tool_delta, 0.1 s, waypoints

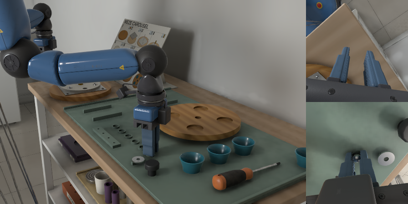R -4 403 781, 0 100 0, -41 0 -91, 14. L -453 357 1454, -1 100 0, 27 0 96, 29. Base. Camera 429, 0 34 94, 100 0 0

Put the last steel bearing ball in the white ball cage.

R498499483500500499486 L500500499 B501500500
